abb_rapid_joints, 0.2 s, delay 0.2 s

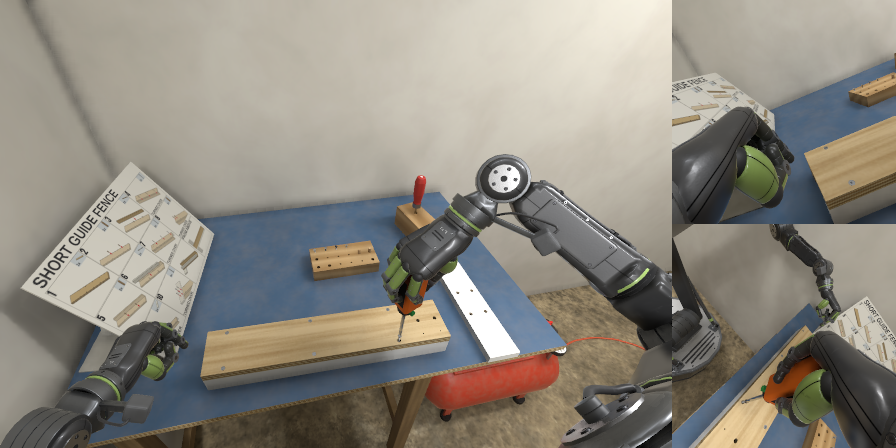R joints 9 67 6 116 108 -92 -60, 333 -314 1026, 6 2 -100, 1 100 2, 22, tips 5 25 123, 22 50 120, 3 76 126, -12 78 121, -30 63 109. L joints 15 30 -30 109 31 -38 23, 505 74 909, 31 -47 -83, -85 26 -46, 0, tips 21 -44 80, 17 -48 124, 6 -44 75, -10 -40 66, -22 -38 59. Torso joints 468. Base. Camera 95 -39 1449, 70 -36 -62, -45 -89 0
T_ROB_R: MoveAbsJ [8.7,66.9,6.4,115.7,108.1,-92.3,-59.6], vmax, fine, tool0;
T_ROB_R: g_MoveTo 22.3;
T_ROB_R: Set_thumb [4.5,25.5,122.7];
T_ROB_R: Set_index [21.6,49.7,120.2];
T_ROB_R: Set_middle [2.6,75.8,126.4];
T_ROB_R: Set_ring [-12.5,78.3,121.1];
T_ROB_R: Set_little [-29.5,63.4,109.0];
T_ROB_L: MoveAbsJ [14.5,29.6,-30.3,109.4,31.3,-37.7,22.9], vmax, fine, tool0;
T_ROB_L: g_MoveTo 0.0;
T_ROB_L: Set_thumb [21.2,-44.3,80.4];
T_ROB_L: Set_index [17.4,-47.6,124.1];
T_ROB_L: Set_middle [6.1,-43.6,74.7];
T_ROB_L: Set_ring [-9.8,-40.2,66.4];
T_ROB_L: Set_little [-22.3,-38.5,59.4];
Set_torso [467.9];
Set_base [0.0,0.0,0.0];

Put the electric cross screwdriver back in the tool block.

T_ROB_R: MoveAbsJ [7.7,66.2,5.7,114.9,107.2,-92.0,-60.4], vmax, fine, tool0;
T_ROB_R: g_MoveTo 7.4;
T_ROB_R: Set_thumb [19.7,73.8,98.2];
T_ROB_R: Set_index [20.1,40.9,115.6];
T_ROB_R: Set_middle [4.4,51.8,119.0];
T_ROB_R: Set_ring [-12.1,71.8,120.3];
T_ROB_R: Set_little [-27.5,62.3,108.7];
T_ROB_L: MoveAbsJ [14.7,29.5,-30.3,109.4,31.3,-37.8,22.9], vmax, fine, tool0;
T_ROB_L: Set_thumb [21.7,-44.4,80.0];
T_ROB_L: Set_index [16.6,-47.2,124.6];
T_ROB_L: Set_middle [6.1,-43.0,74.9];
T_ROB_L: Set_ring [-9.9,-40.3,66.7];
T_ROB_L: Set_little [-21.8,-38.4,60.1];
Set_base [-0.1,0.0,0.0];
